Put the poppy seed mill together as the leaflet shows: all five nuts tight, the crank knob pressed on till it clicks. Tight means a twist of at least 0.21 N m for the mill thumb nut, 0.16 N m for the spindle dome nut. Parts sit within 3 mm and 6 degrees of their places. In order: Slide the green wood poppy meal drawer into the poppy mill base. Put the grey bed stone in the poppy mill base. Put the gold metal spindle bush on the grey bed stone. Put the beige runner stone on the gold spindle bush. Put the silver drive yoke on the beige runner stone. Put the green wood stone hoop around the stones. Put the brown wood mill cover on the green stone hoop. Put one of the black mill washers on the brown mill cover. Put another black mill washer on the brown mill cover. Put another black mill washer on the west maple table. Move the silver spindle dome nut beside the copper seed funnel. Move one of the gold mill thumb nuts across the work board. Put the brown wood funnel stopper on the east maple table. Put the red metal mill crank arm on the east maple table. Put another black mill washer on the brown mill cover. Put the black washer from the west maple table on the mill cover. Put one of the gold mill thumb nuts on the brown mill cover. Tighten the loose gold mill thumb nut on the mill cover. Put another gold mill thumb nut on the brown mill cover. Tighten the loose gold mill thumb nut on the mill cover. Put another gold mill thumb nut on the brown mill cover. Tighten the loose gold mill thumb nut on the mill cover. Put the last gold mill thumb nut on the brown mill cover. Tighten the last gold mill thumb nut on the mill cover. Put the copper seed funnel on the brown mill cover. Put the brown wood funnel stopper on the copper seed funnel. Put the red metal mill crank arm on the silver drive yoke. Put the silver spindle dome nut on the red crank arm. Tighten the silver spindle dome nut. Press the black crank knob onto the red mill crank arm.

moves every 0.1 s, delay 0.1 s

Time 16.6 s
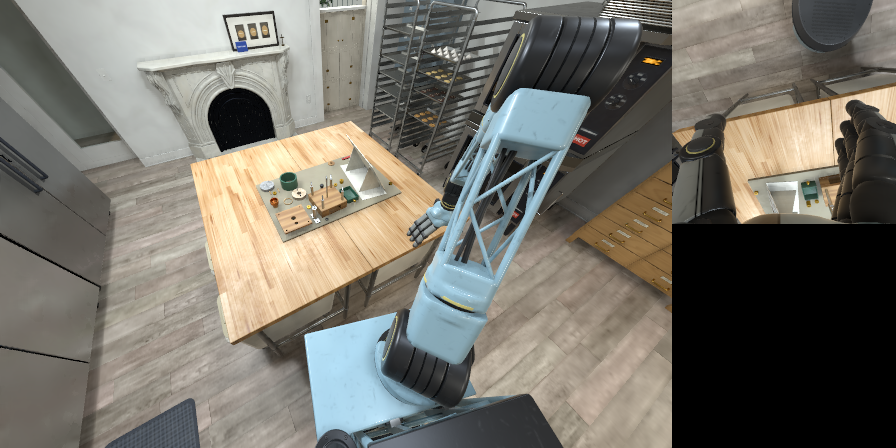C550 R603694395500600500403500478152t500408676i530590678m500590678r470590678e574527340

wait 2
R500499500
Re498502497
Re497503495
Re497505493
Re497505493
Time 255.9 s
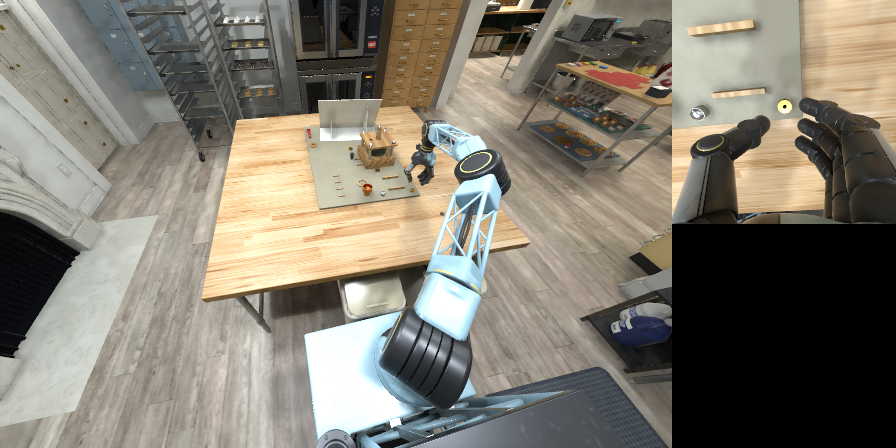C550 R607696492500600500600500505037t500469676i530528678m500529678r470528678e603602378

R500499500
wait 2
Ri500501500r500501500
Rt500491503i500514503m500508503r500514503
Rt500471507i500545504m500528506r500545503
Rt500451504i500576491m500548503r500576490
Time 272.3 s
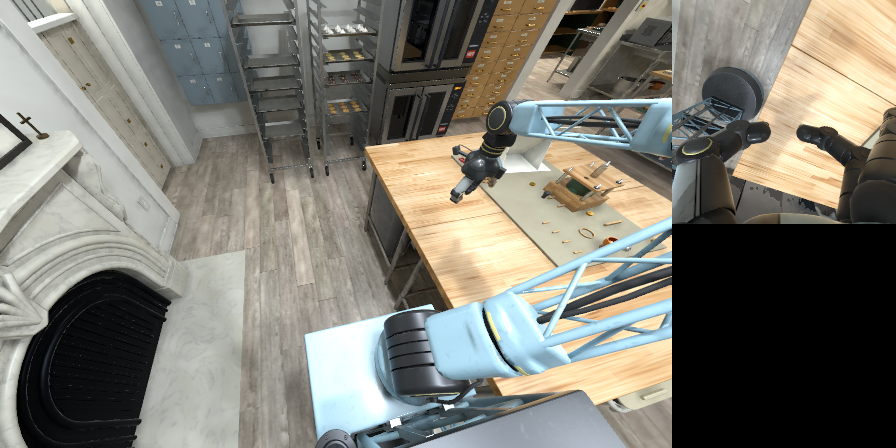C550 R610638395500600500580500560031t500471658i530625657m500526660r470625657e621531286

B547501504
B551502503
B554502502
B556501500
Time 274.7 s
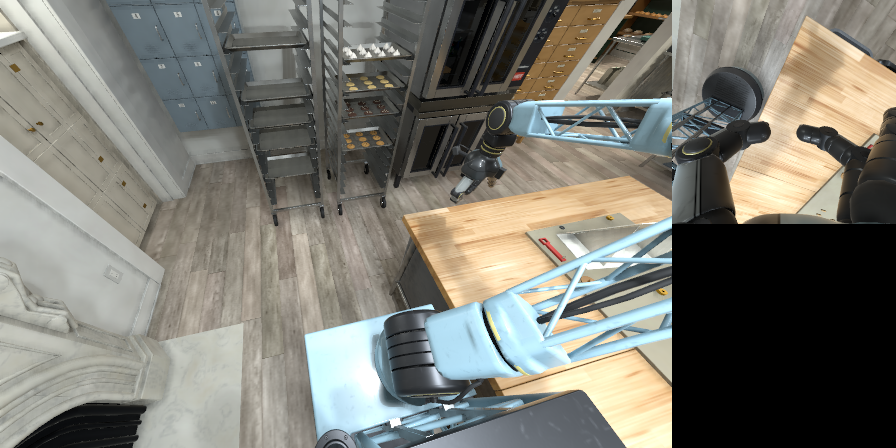C550 R610638395500600500580500560031t500471658i530625657m500526660r470625657e621531286

B576500499
B575500499
B574500500
B573500500
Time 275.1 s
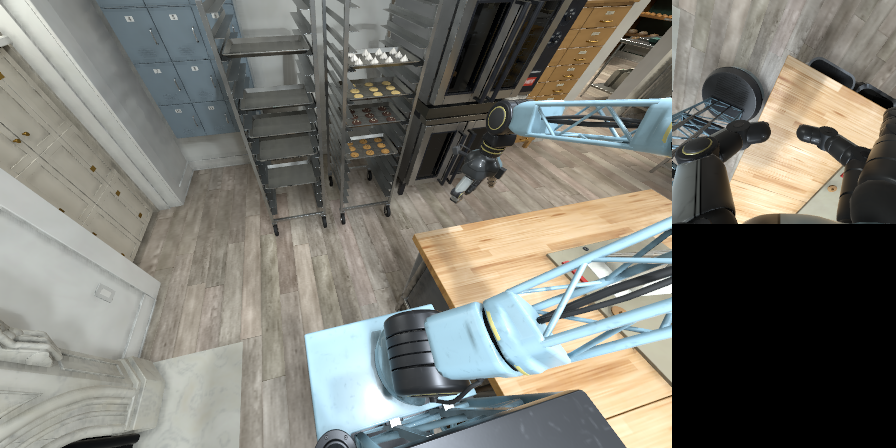C550 R610638395500600500580500560031t500471658i530625657m500526660r470625657e621531286

B571500499
B570500499
B568500500
B565500500
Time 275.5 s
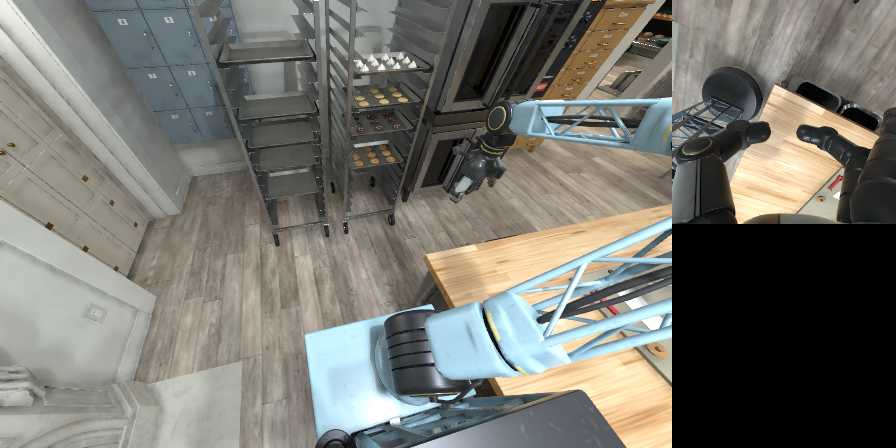C550 R610638395500600500580500560031t500471658i530625657m500526660r470625657e621531286

B563500499
B561500499
B559500500
B556500500
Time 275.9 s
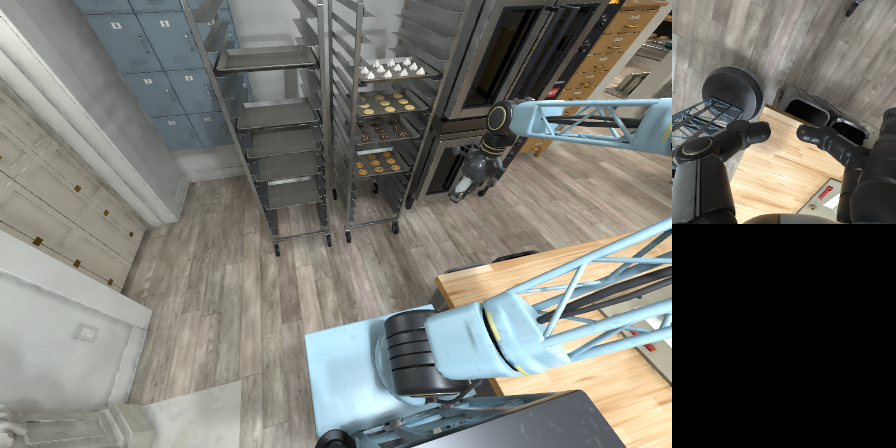C550 R610638395500600500580500560031t500471658i530625657m500526660r470625657e621531286

B553500500
B550500499
B547500499
B544500500
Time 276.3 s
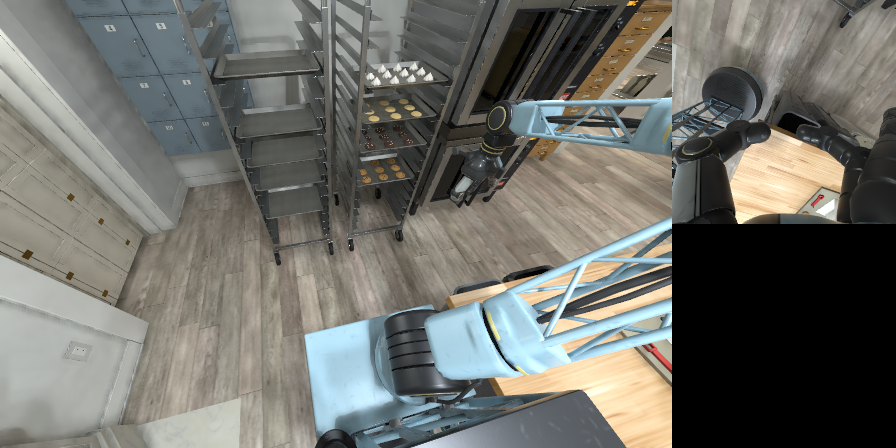C550 R610638395500600500580500560031t500471658i530625657m500526660r470625657e621531285

B541500500
B538500500
B535500500
B531500500
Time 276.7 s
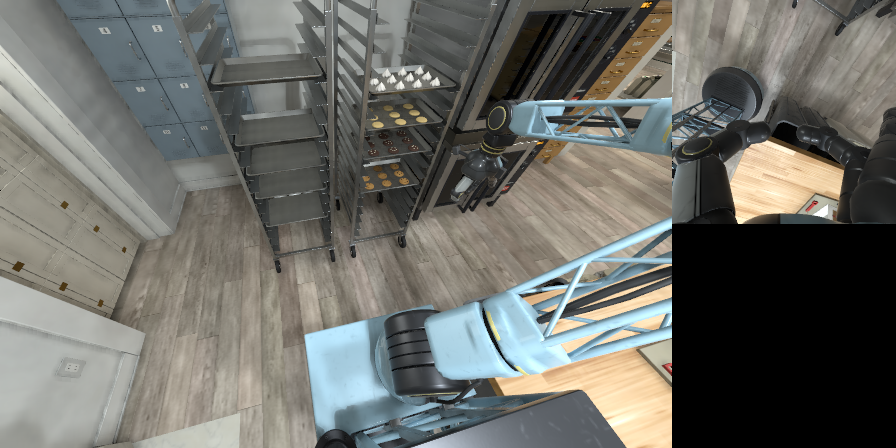C550 R610638395500600500580500560031t500471658i530625657m500526660r470625657e621531285

B527500500
B524500500
B520500500
B516500500
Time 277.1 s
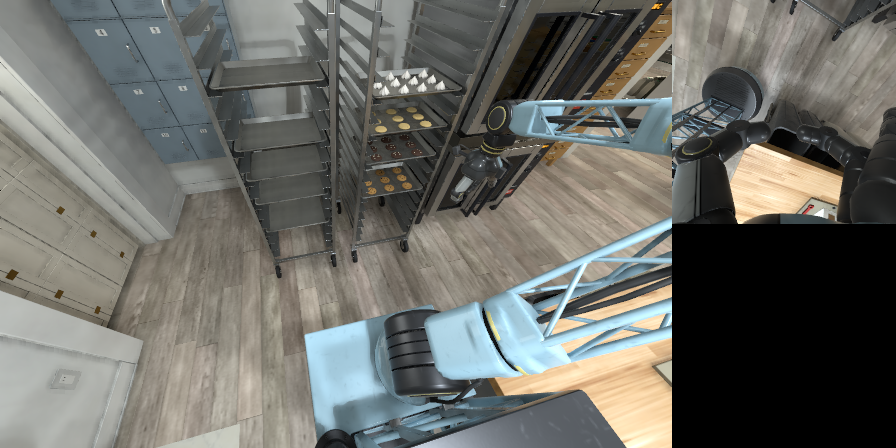C550 R610638395500600500580500560031t500471658i530625657m500526660r470625657e621531286

B513500500
B509500500
B505500501
hold
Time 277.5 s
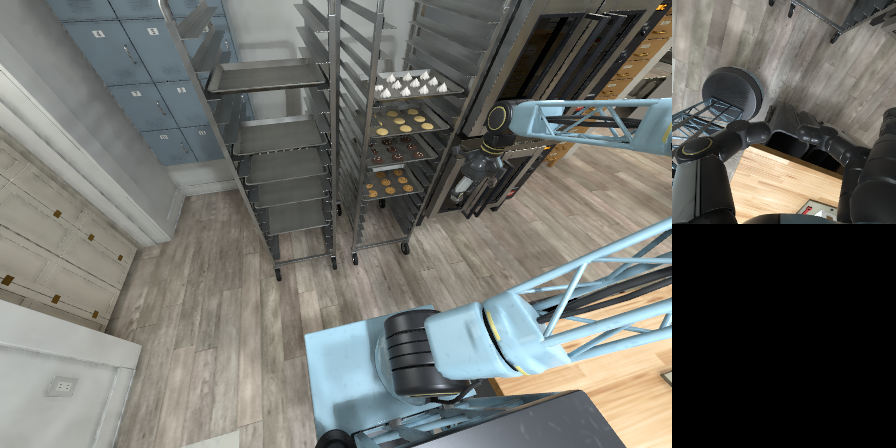C550 R610638395500600500580500560031t500471658i530625657m500526660r470625657e621531285

hold
hold
B500500500
B507500500
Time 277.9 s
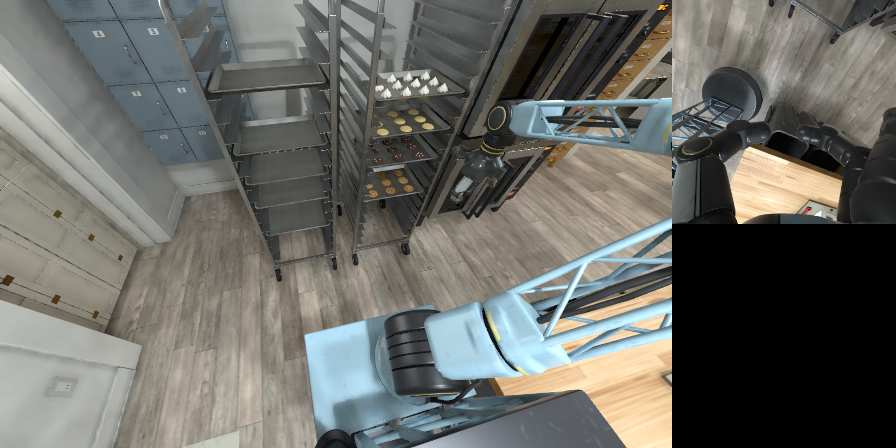C550 R610638395500600500580500560031t500471658i530625657m500526660r470625657e621531286

B520500500
B535500499
B547500499
B554500499
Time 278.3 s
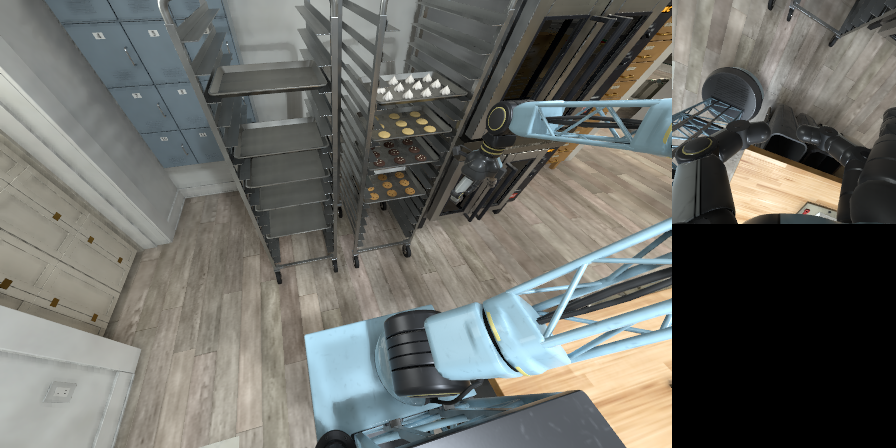C550 R610638395499600501580500560031t500471658i530625657m500526660r470625657e621531286

B556500499
B552500499
B543500500
B529500500
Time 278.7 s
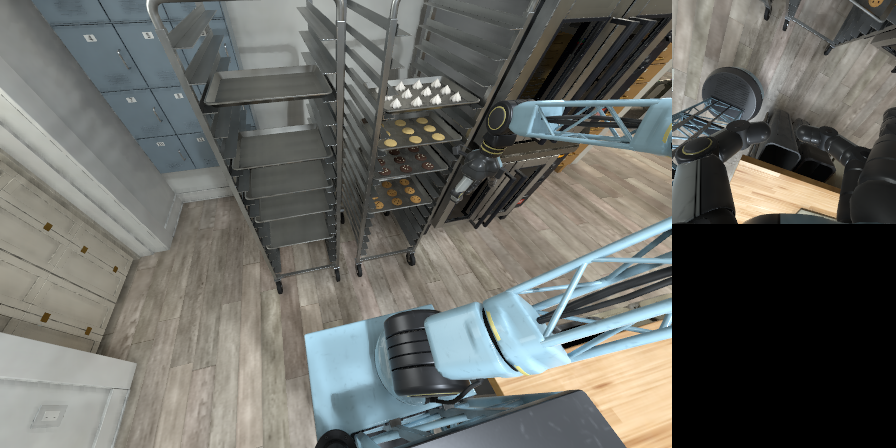C550 R610638394500600500580500560031t500471658i530625657m500526660r470625657e621531285

B514500499
B505500497
B505500493
B510500486
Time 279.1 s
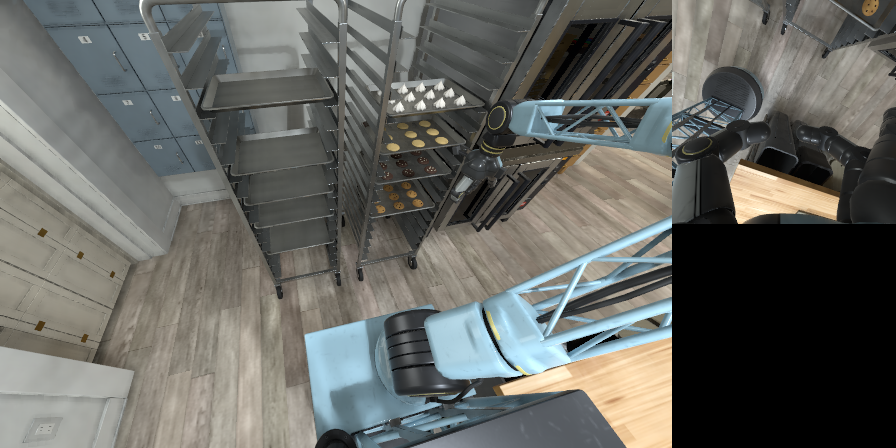C550 R610638395500600500580500560031t500471658i530625657m500526660r470625657e621531286

B514500479
R501500500 B518499472
B522499465
B526499460
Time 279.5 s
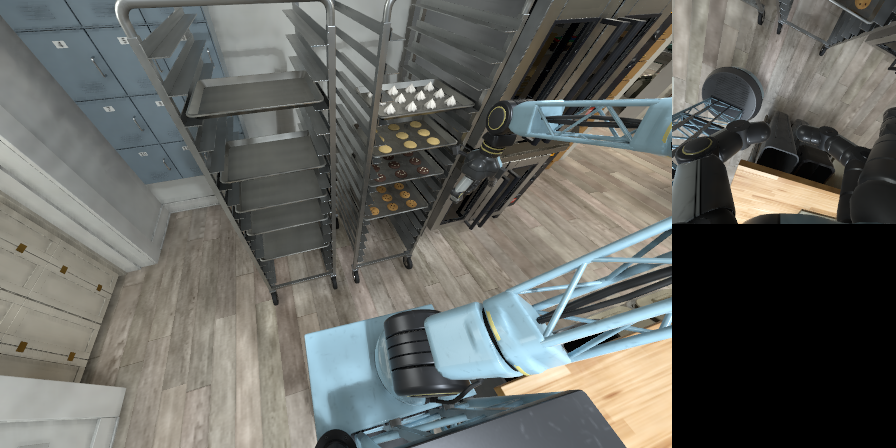C550 R610638395500600500580500560031t500471658i530625657m500526660r470625657e621531286

B530499455
B534498449
B537498444
B540498441
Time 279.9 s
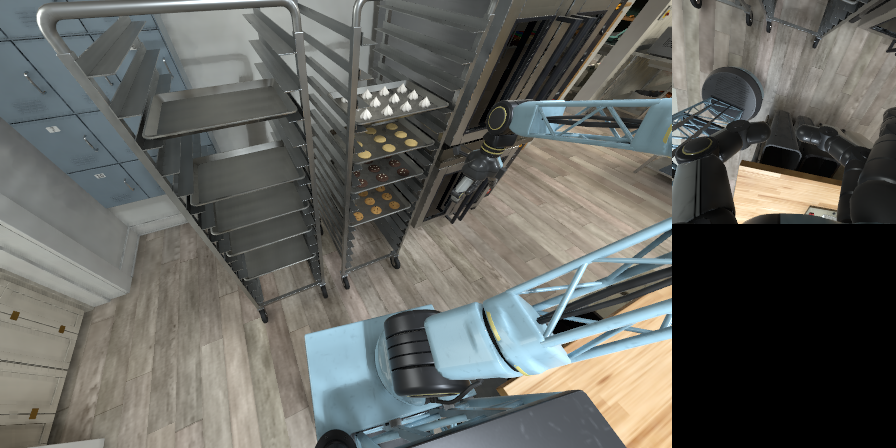C550 R610638395500600500580500560031t500471658i530625657m500526660r470625657e621531286

R500500500 B543497437
B546497431
B548497429
B550496427
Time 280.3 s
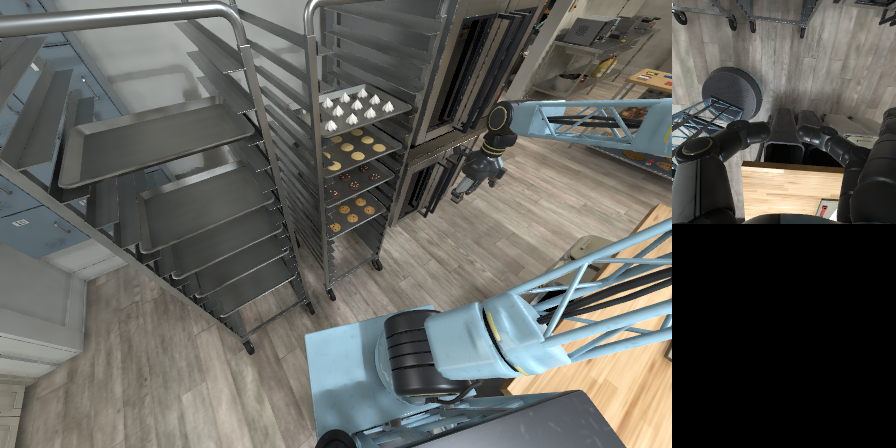C550 R611638394500600500580500560031t500471658i530625657m500526660r470625657e621531285

R501500500 B551496423
B552496422
B554496421
B555496419
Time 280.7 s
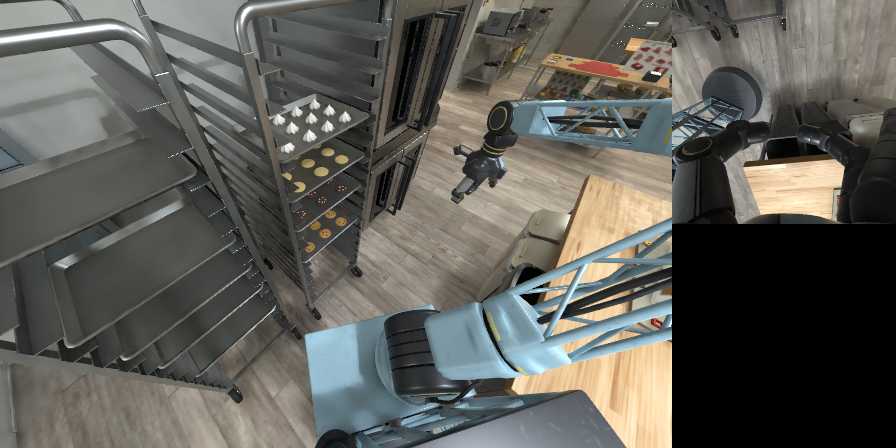C550 R611638394500600500580500560031t500471658i530625657m500526660r470625657e621531285

B555495418
B555495418
B554495420
B553496422
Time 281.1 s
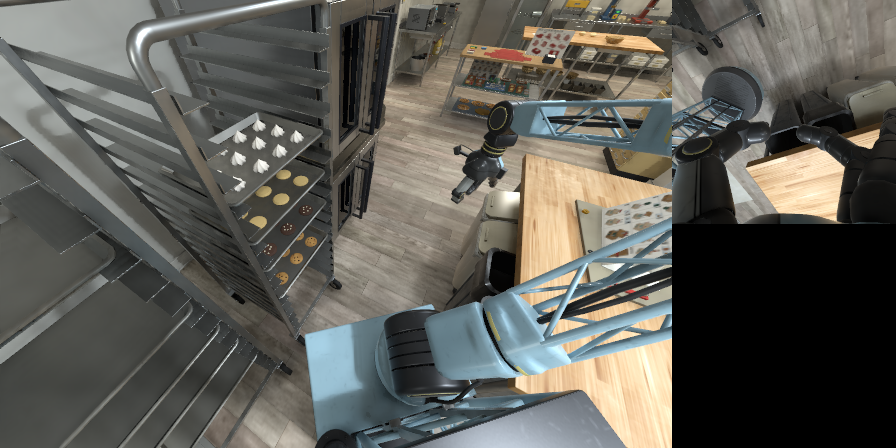C550 R611638394500600500580500560031t500471658i530625657m500526660r470625657e621531285

B553496423
B552496424
B550496425
B548496429
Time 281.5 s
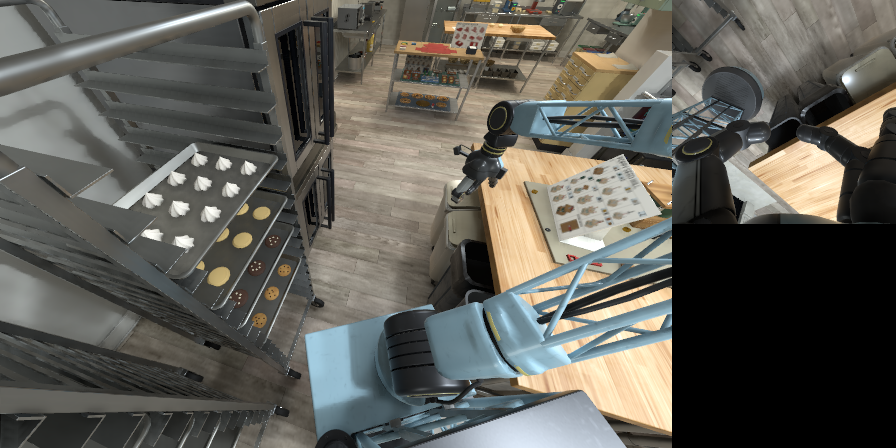C550 R611638394500600500580500560031t500471658i530625657m500526660r470625657e621531285

R500500499 B545496433
B543497438
B540497442
R499500500 B537497445
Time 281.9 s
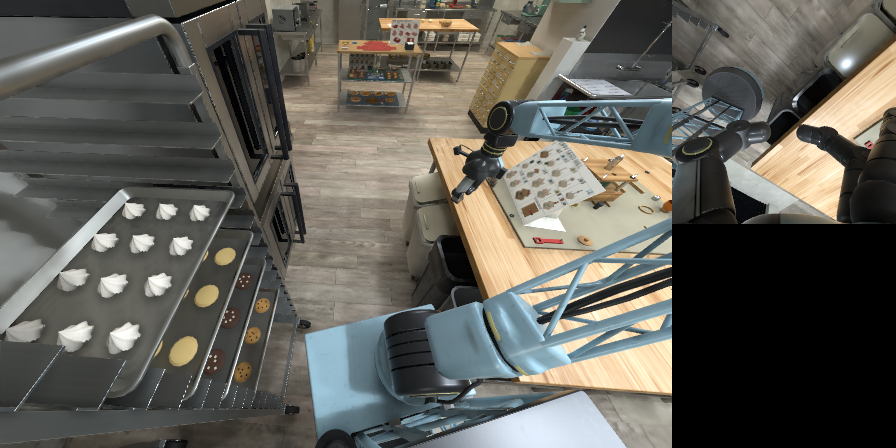C550 R611638394499600500580500560031t500471658i530625657m500526660r470625657e621531285

B533497451
B530498458
B527498464
R499499500 B523498470
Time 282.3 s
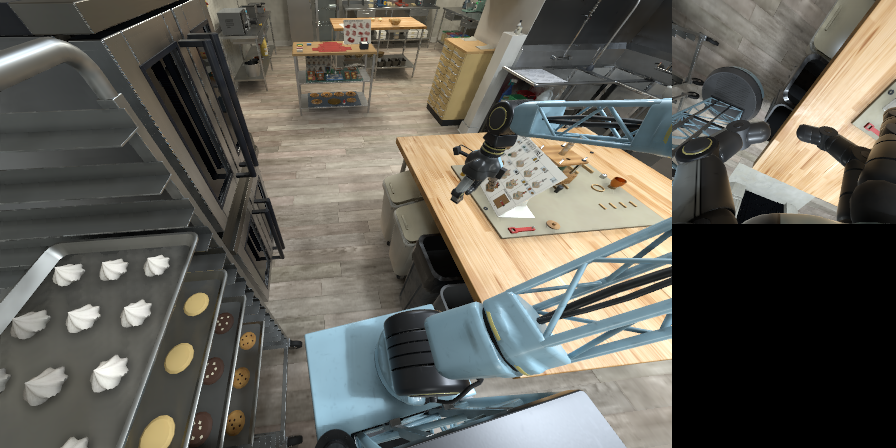C550 R611638394499600500580500560031t500471658i530625657m500526660r470625657e621531285

B518499476
B514499482
R499500500 B510499486
B506499491
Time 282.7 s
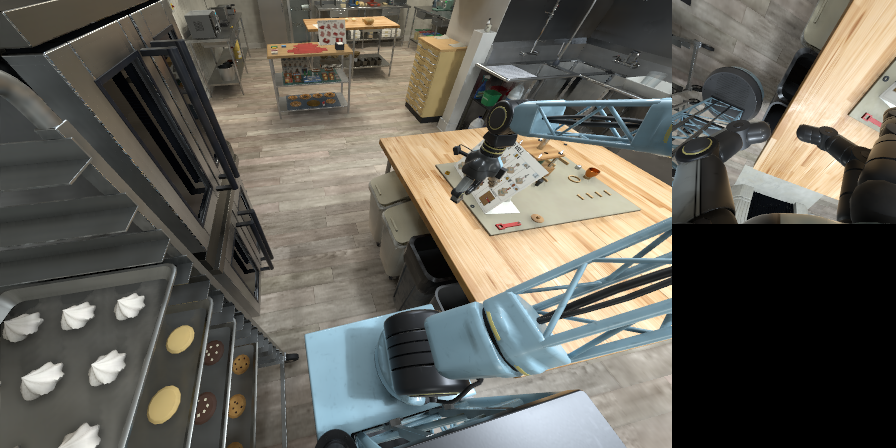C550 R610638394499600500580500560031t500471658i530625657m500526660r470625657e621531285

R499500500
hold
hold
hold
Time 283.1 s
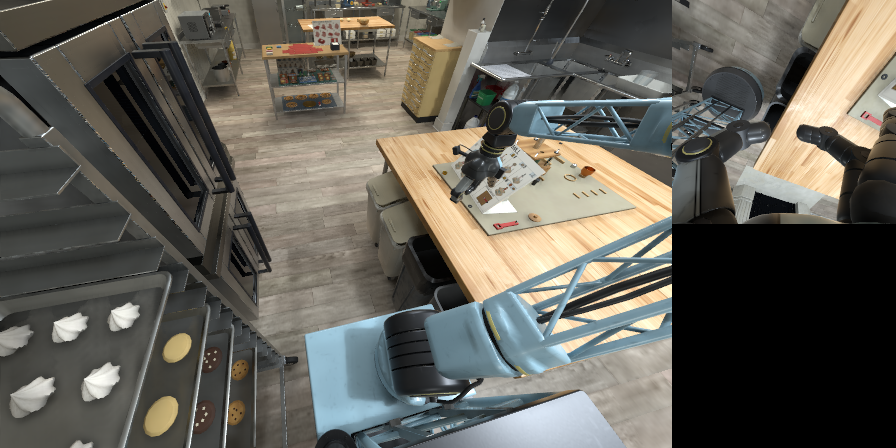C550 R610638395500600500580500560031t500471658i530625657m500526660r470625657e621531286

hold
hold
hold
hold
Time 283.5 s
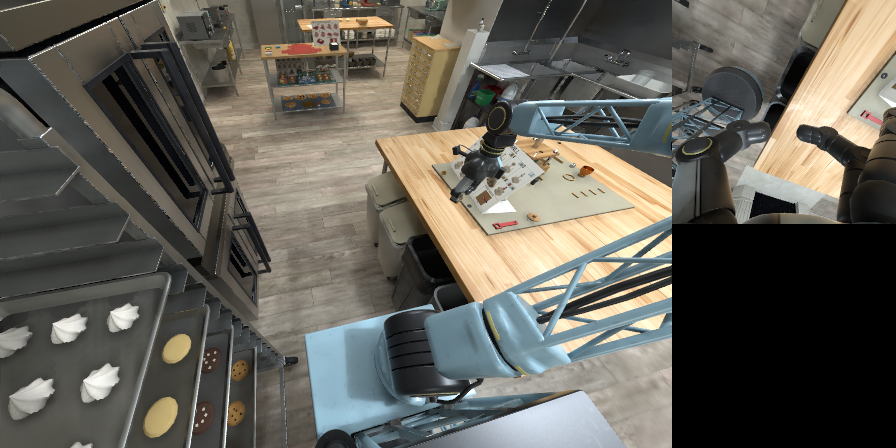C550 R610638395500600500580500560031t500471658i530625657m500526660r470625657e621531286

B501500500
B506500501
B514500502
B523500505
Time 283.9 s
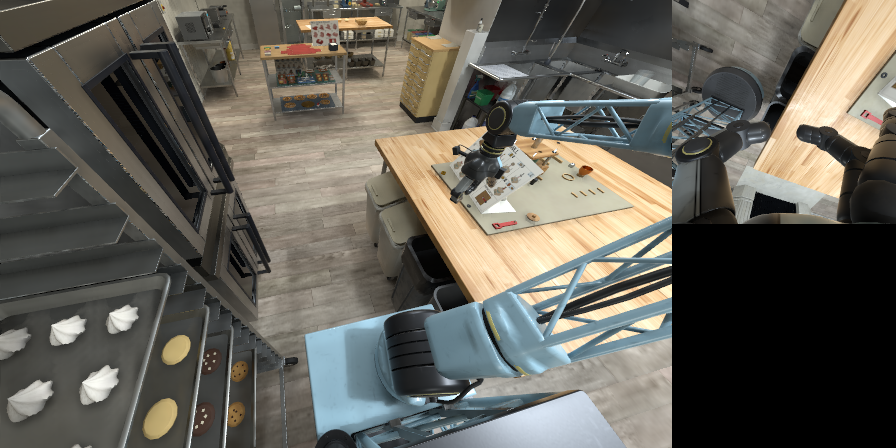C550 R610638395500600500580500560031t500471658i530625657m500526660r470625657e621531286

B532501510
B540501513
B547501512
B554502511
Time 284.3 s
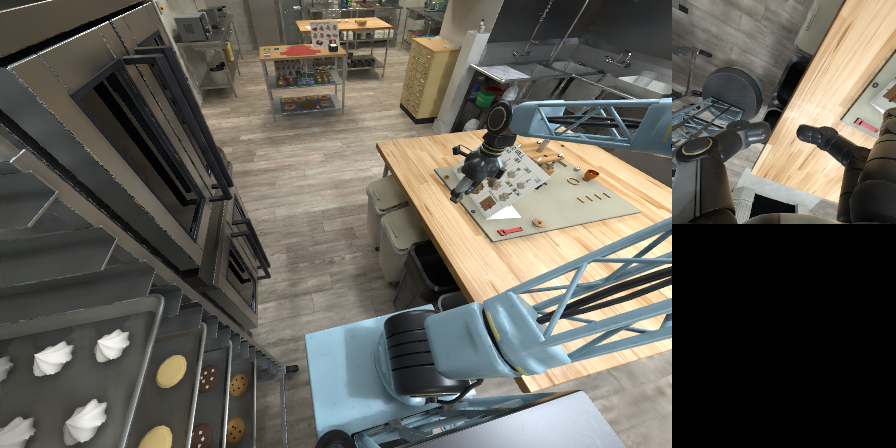C550 R610638395499600500580500560031t500471658i530625657m500526660r470625657e621531286

B560502512
B565502510
B568502509
B571502508
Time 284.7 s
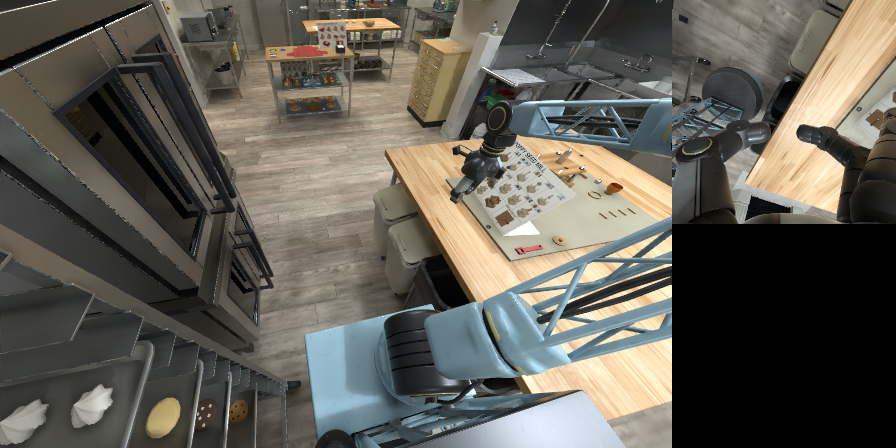C550 R610638395500600500580500560031t500471658i530625657m500526660r470625657e621531286

B572502507
B572502506
B571502505
B568502504
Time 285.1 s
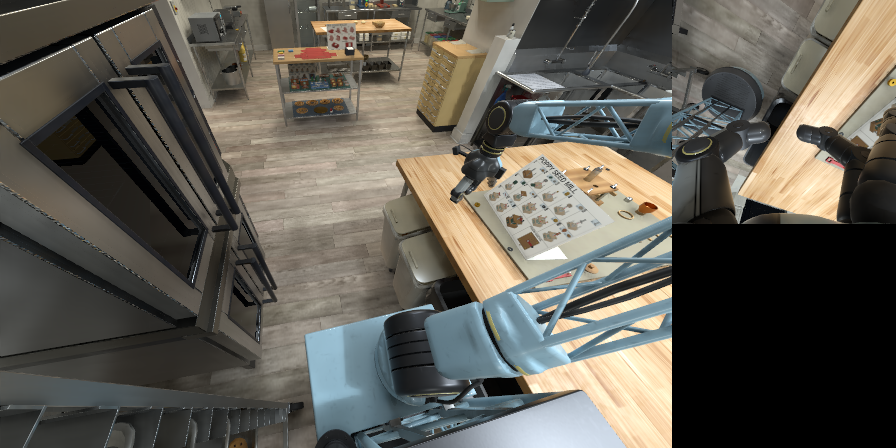C550 R610638395500600500580500560031t500471658i530625657m500526660r470625657e621531285

B565501503
B560501502
B554501502
B547501502
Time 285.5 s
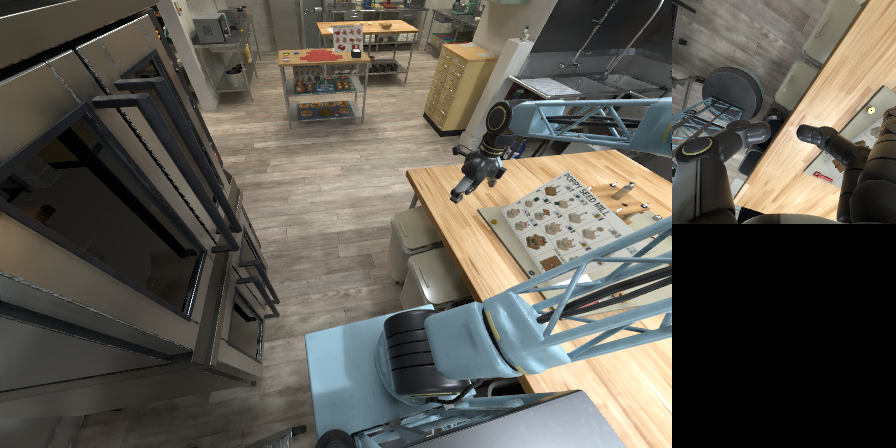C550 R610638394500600500580500560031t500471658i530625657m500526660r470625657e621531285

B540501501
B532501501
B524501500
B515501499
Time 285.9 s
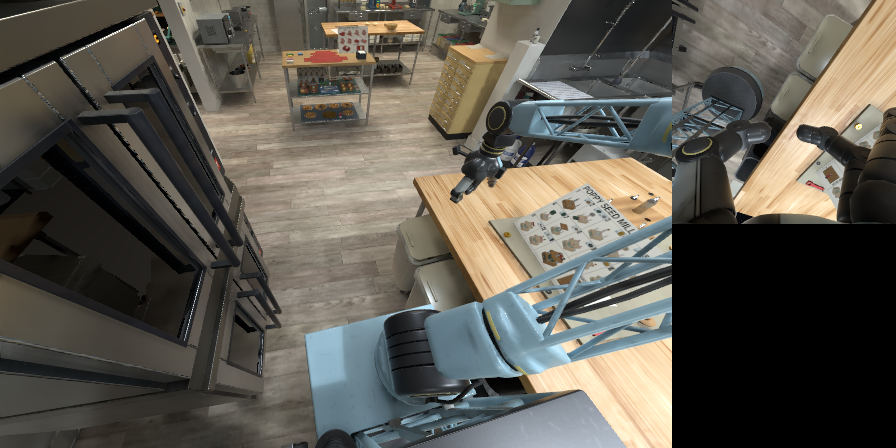C550 R610638394500600500580500560031t500471658i530625657m500526660r470625657e621531285

hold
hold
hold
hold
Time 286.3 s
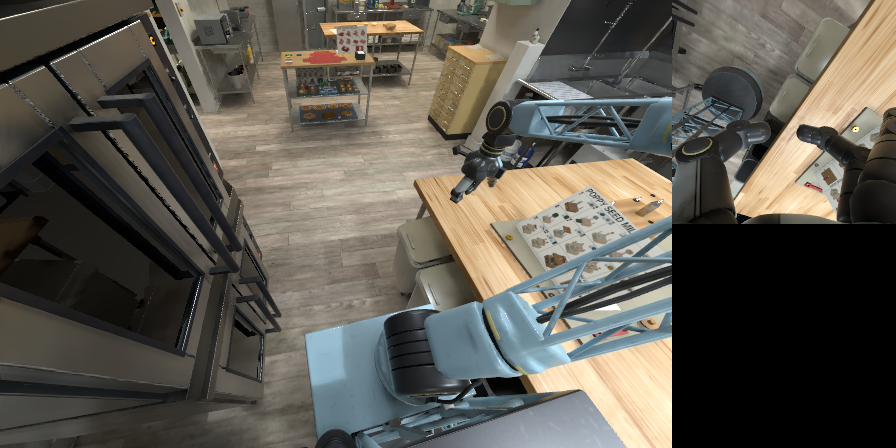C550 R610638395500600500580500560031t500471658i530625657m500526660r470625657e621531286

hold
hold
hold
hold
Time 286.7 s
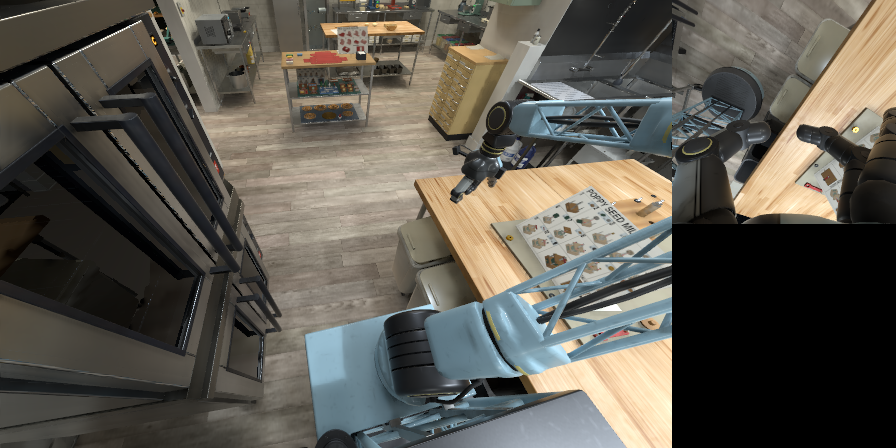C550 R610638395500600500580500560031t500471658i530625657m500526660r470625657e621531286

R507502492500503500500t500502500m500498500 B500500500
R517504483501506500500t500501499i500499501r500499501
R528506471501510500500t500504498i500495504m500494498r500495504e499497471
R534508465501512501500t500500499i500500499m500499500r500499500e499497466
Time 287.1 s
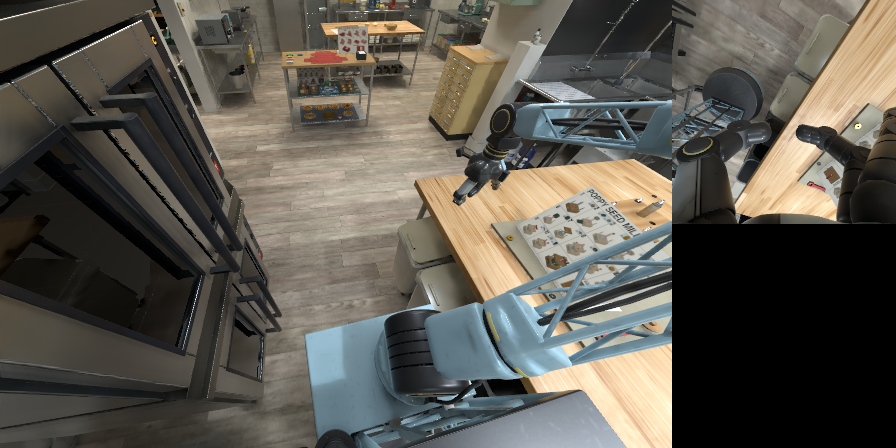C550 R613639391500600500583500556029t500472658i530625657m500525660r470625657e620530282

R531508468501511501500t500502500i500499501m500496499r500499501e498497470
R524506475501509500500t500500501i500503498m500502501r500503497e490491480
R520505480500508500500e472479494
R519505480500507500500e460472503
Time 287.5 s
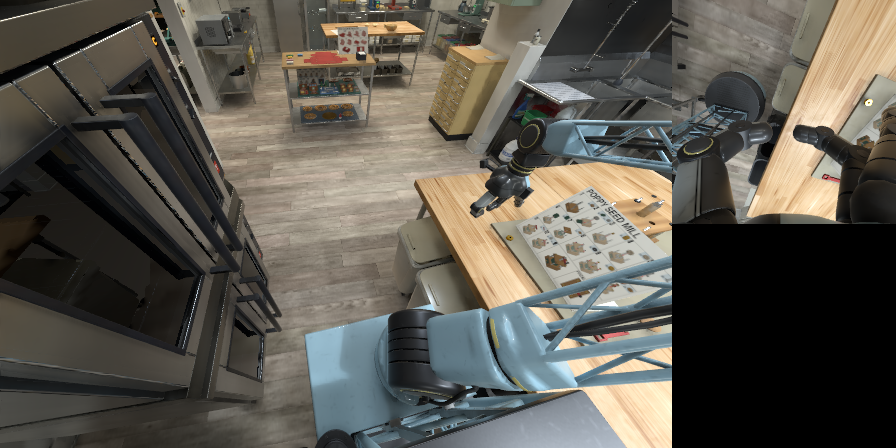C550 R626642379499600503591500543024t500474657i530624658m500521659r470623658e618528270

R524506475501509499500e456472505
R531507469502511499500e460476504
R537508463502513500500e468482502
R539510460501514500500e474487504
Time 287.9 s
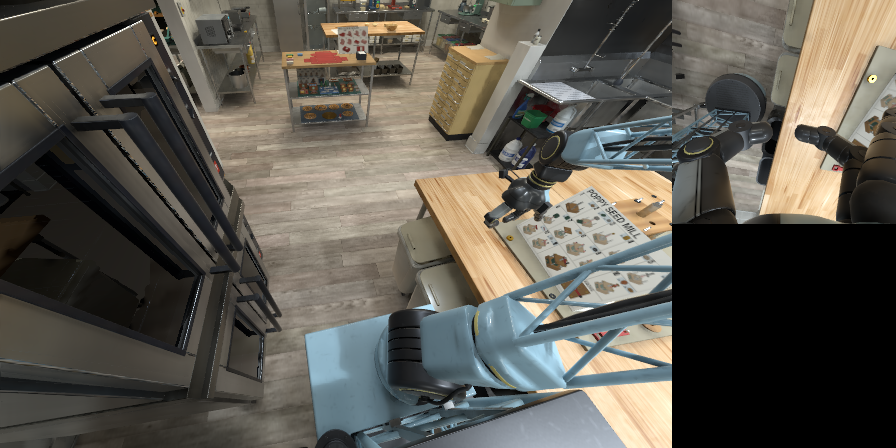C550 R636645368499600504595500530027t500474658i530625657m500523660r470624657e602517272

R541511458501515499500e477490508
R542511457501516499500e481492511
R542511456501516499500e488494513
R542511457501515499500e494497513
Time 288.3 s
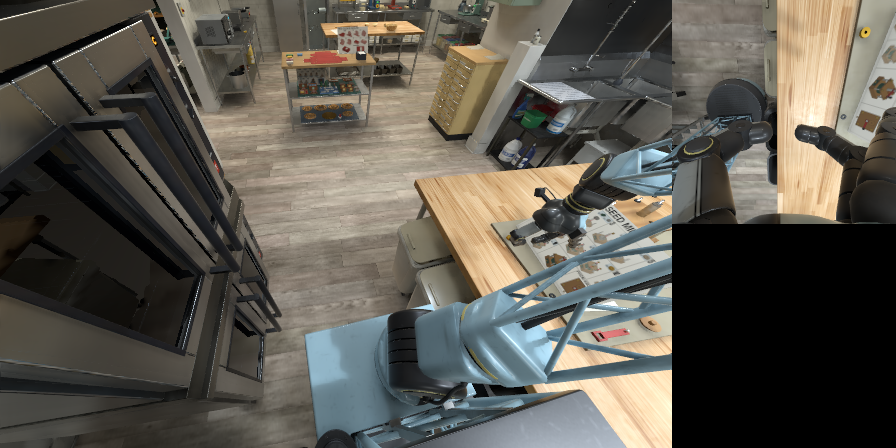C550 R654649350500600506600500508027t500474658i530625657m500524660r470624656e593513274

R542511457501515498500e498500513
R541511457501515498500e502502514
R541510457501515498500e507504514
R542511457501516499500e514507506
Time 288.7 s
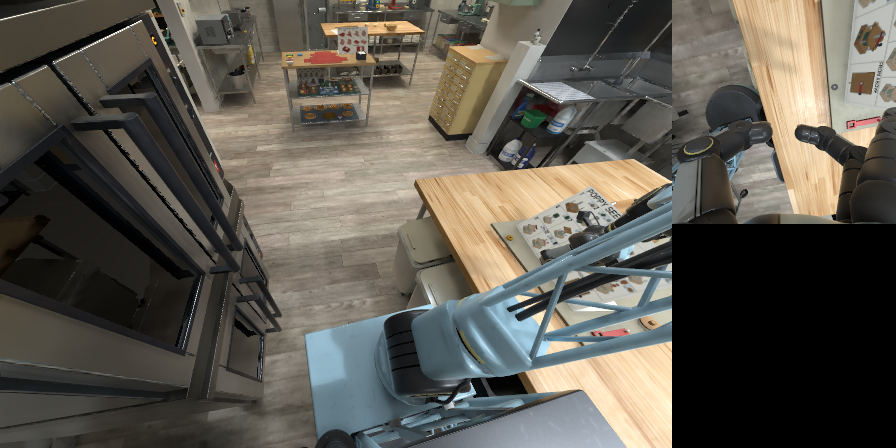C550 R671654332502600509599499486027t500474658i530625657m500524660r470624656e593513279

R542511457501516499500e519509498
R542512457500515498500e521510500
R542511458500515498500e522511499
R541512460501515498500
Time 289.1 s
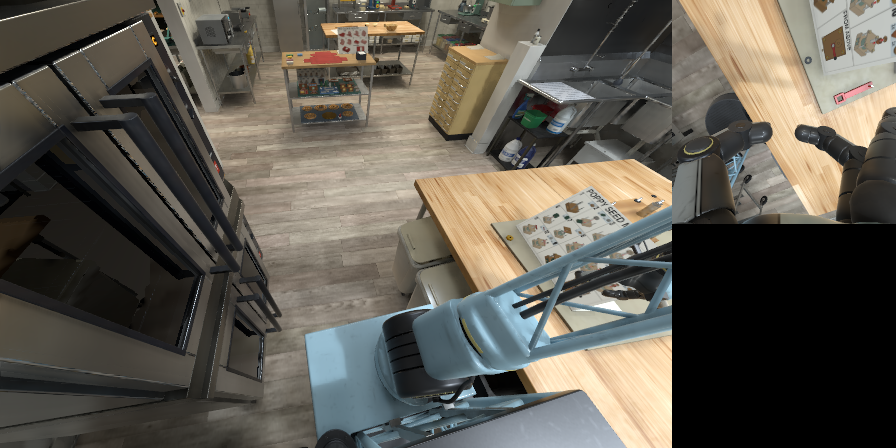C550 R689658314506599510593498463027t500474658i530625657m500524660r470624656e600517281

R544514461501515498500
R546515464501515498500e529519503
R547516470501515498500
R549517475500514498500
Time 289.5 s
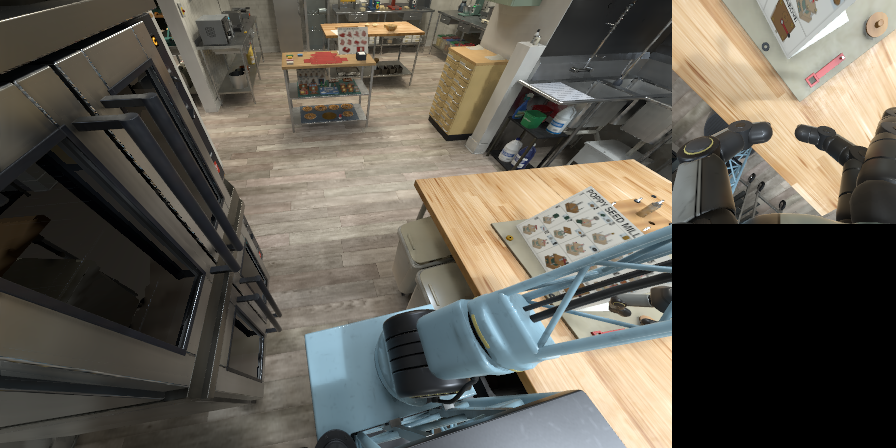C550 R708664297509599510582498443027t500474658i530625657m500524660r470624656e613524279

R551519478500514498500
R552521486501513497500
R553522494501511497500
R552523501500510497500
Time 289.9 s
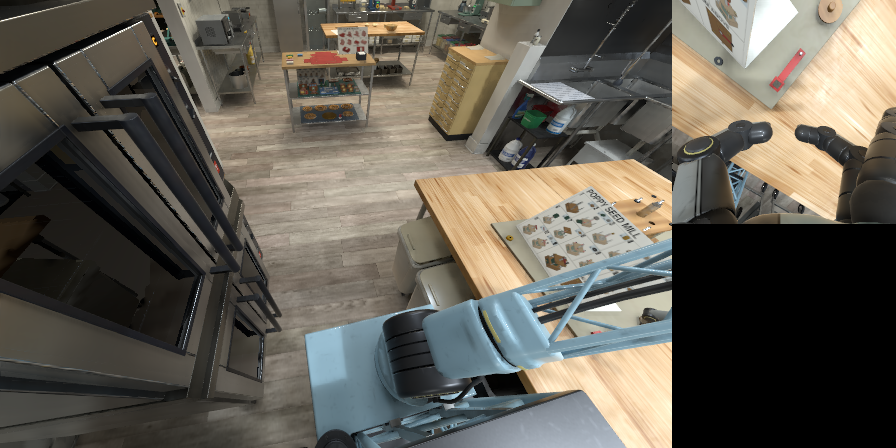C550 R730672288513599509569498428027t500474658i530625657m500524660r470624656e627536280

R551524507500509498500
R550525515500508498500
R549524520501506497500e531545511
R547524523501505497500e529546511
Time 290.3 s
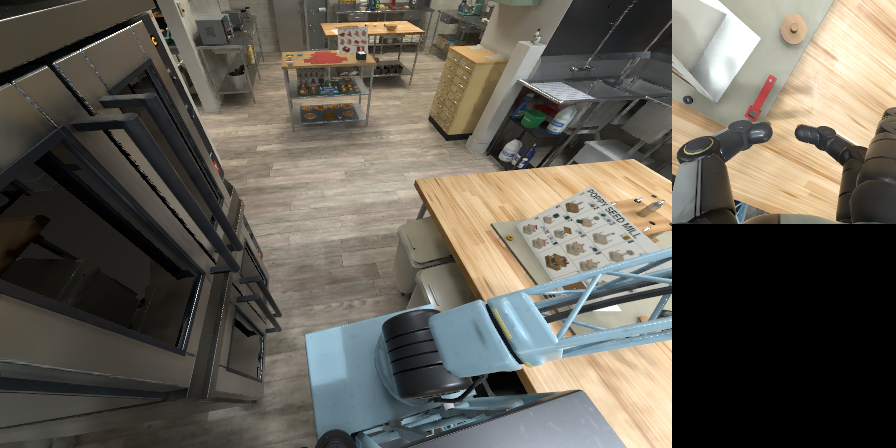C550 R752681289515599507558497419027t500474658i530625657m500524660r470624656e643554284

R546524523501506497500e527549512
R545524524501506498500
R542525524500505498500
R537524523500504498500
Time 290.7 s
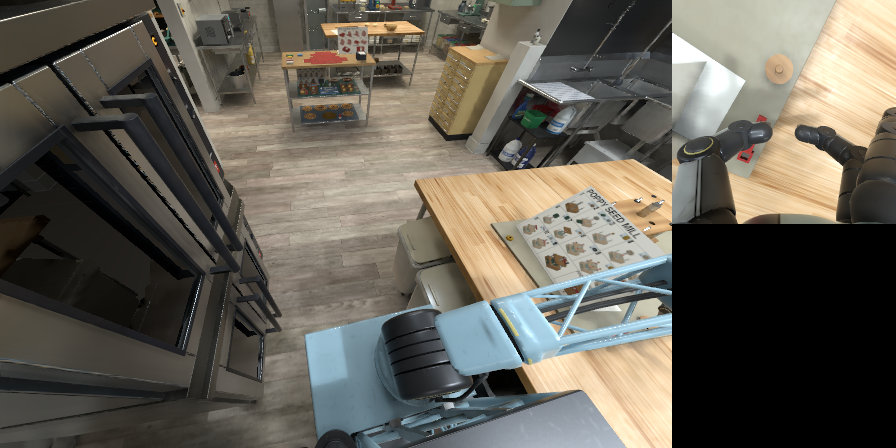C550 R772691298518598507551497414027t500474658i530625657m500524660r470624656e655576289

R531524522501503498500
R520523519501502498500
R508520515
R501511509
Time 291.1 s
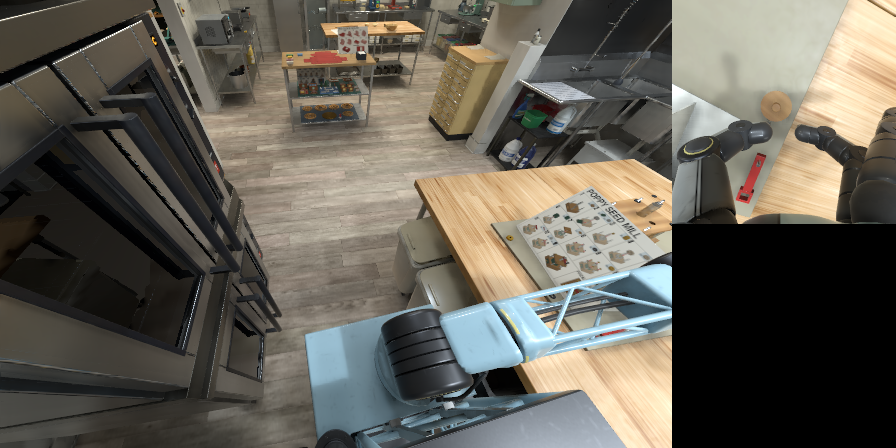C550 R785701306519598506547496412027t500474658i530625657m500524660r470624656e662599293

hold
R500500500500500499500
hold
hold
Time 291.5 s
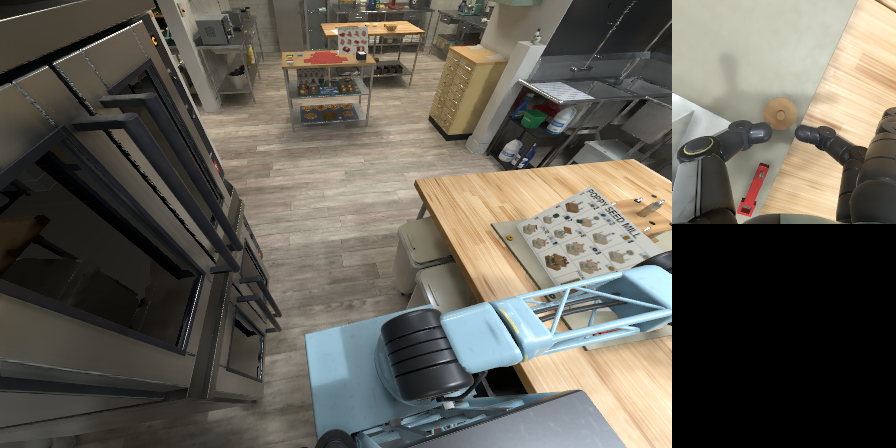C550 R786704309520598506547496412027t500474658i530625657m500524660r470624656e662601294

hold
hold
R502509502
R503519504
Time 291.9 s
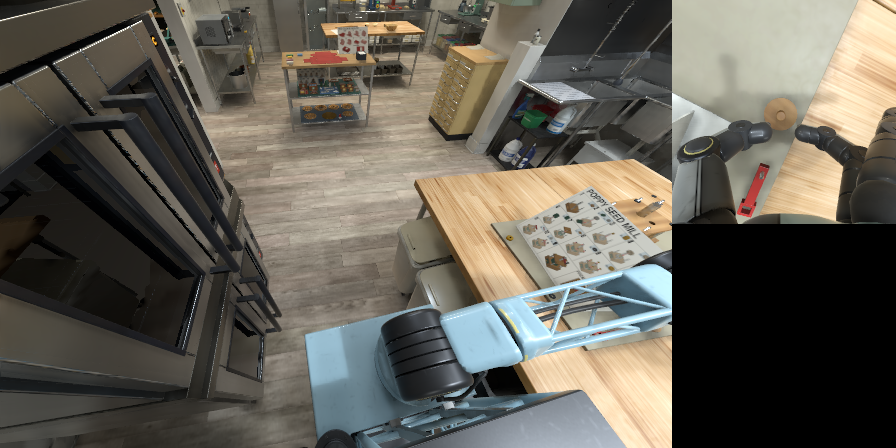C550 R786704309520598506547496412027t500474658i530625657m500524660r470624656e662601294

R503526503
R502523502
R500517500
R499512500
